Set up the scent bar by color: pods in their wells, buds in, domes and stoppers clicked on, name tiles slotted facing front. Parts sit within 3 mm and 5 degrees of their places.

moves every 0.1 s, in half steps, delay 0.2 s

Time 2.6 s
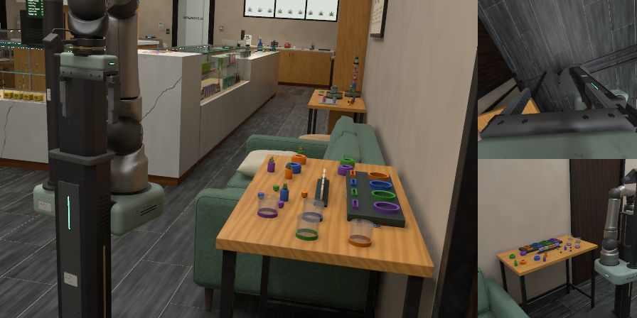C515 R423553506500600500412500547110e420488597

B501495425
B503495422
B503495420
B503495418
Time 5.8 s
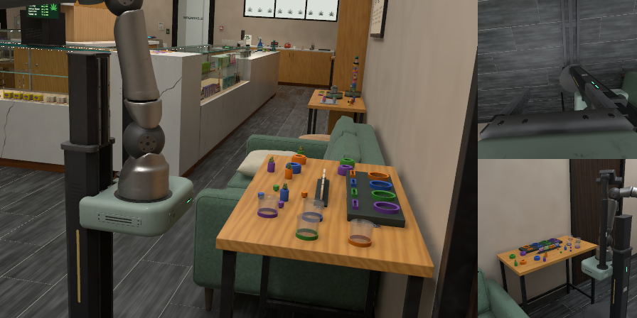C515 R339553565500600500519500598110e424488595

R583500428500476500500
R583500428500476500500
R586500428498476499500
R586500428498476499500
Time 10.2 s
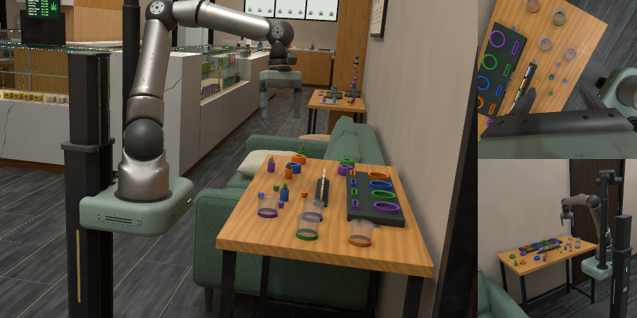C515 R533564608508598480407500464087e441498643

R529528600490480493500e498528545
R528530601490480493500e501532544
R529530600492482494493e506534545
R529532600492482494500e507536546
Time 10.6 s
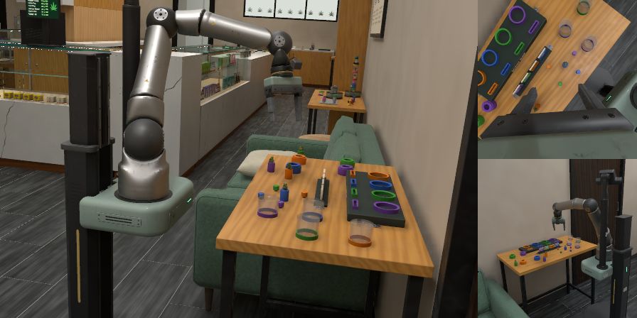C515 R540571633516595473415500447083e441506656

R528532601495482494496e508538544
R528534601495484494500
R529534600496484495500
R528536601498484496500
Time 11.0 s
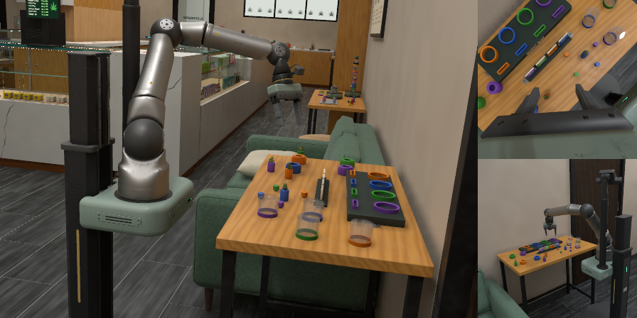C515 R547578656524592470423500436072e443515666

R527536596498484496500
R523532583499488497500
R517524567499490497500
R511516544500492500500
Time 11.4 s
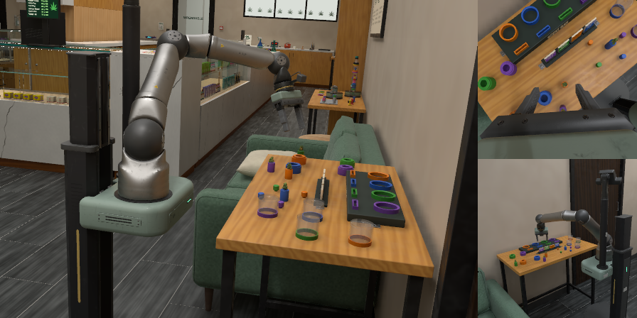C515 R553586678530591471431500428072e448524673

R507512529
R504504512
R501502506
hold
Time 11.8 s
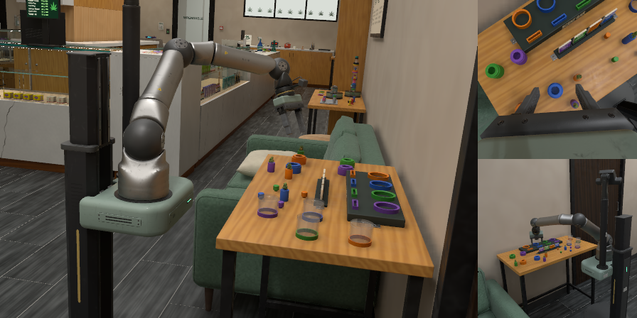C515 R555589687531591472434499425072e451527676

hold
hold
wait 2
R502520501
R502544501
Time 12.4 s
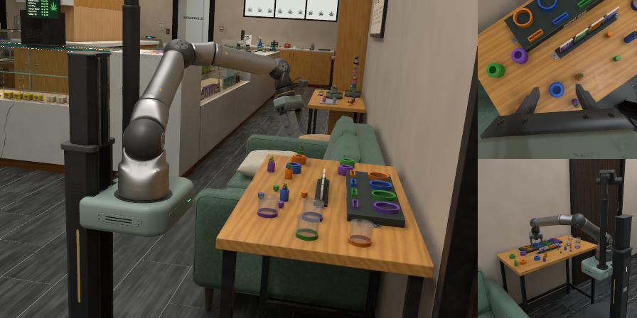C515 R555589687531591472434500425072e451527676

R502574504e500532522
R503594507e502544528
R503600507
R502588504
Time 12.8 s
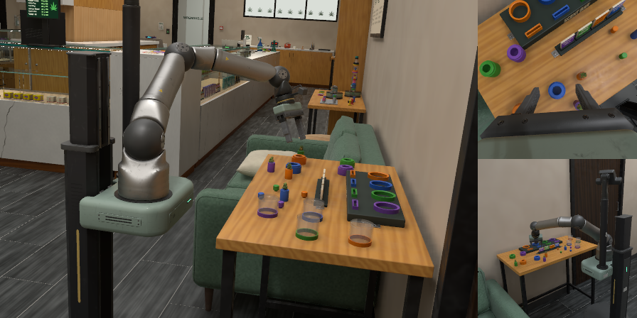C515 R555601688531591472434500425072e452534680

R502564501
R500542500
R499520502
hold
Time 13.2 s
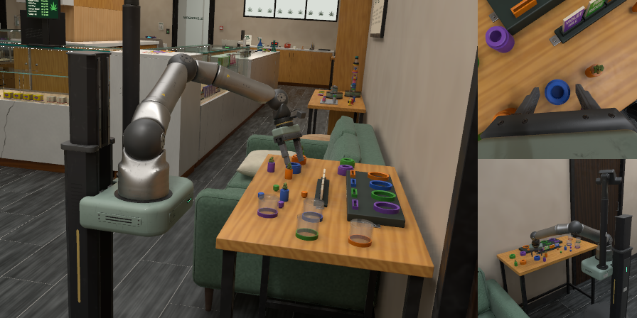C515 R556618688531591472434499425072e453539683

hold
hold
hold
R500500500500500500473
hold
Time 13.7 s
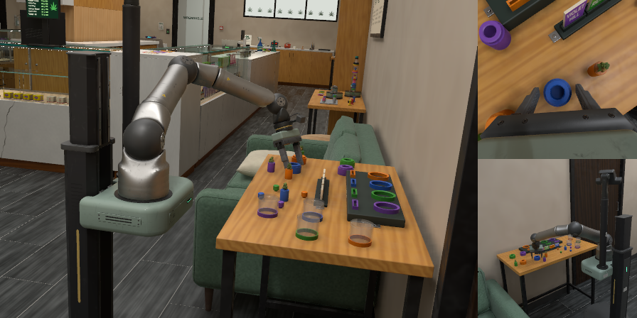C515 R556620688531591472434500425072e454540683

hold
hold
R500496500
R501482498500500500492
R503464495
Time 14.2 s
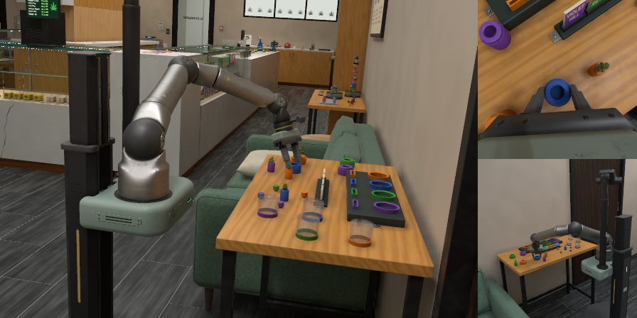C515 R556620688531591472434500425051e454540683

R516444487
R532432474
R555448455
R571470442
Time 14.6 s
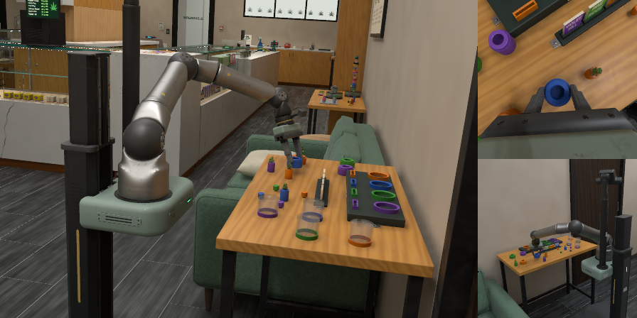C515 R557613687531591472434500425051e454537681

R577488437
R578492435501502498500
R578494435
R577494437
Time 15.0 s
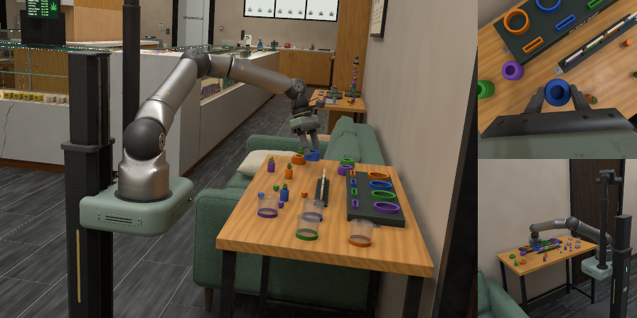C515 R571605675531591472434499425051e466534676

R577494437
R578494435500502500500
R577494437
R577494437
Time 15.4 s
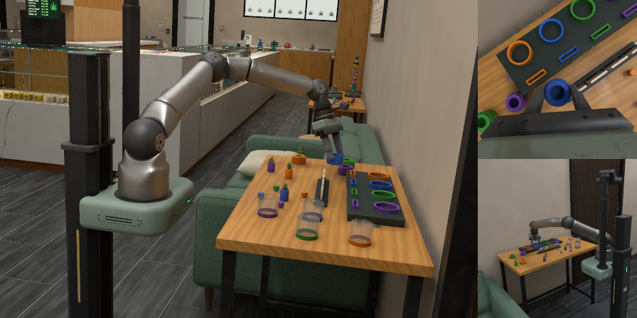C515 R589603661531591472433500426051e482536670

R578494435
R577496437499502497500
R572502440
R563512446
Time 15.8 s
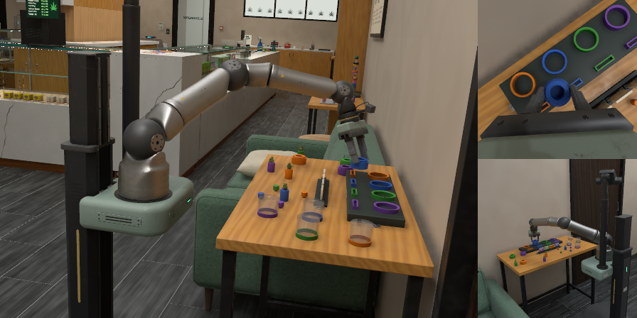C515 R606602647530591472432500426051e498541660

R539526468
R513532492
R502522501500500500500
R498510499
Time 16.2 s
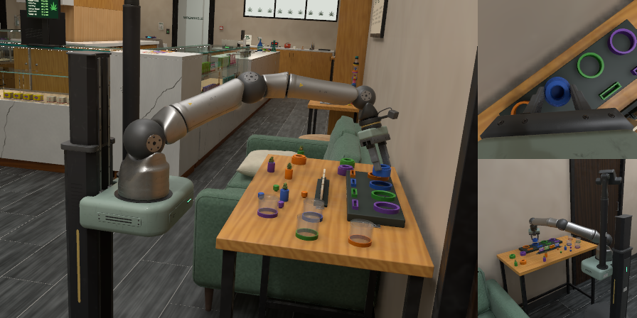C515 R619606635531591471432500427051e511549650

hold
R499500502
hold
hold
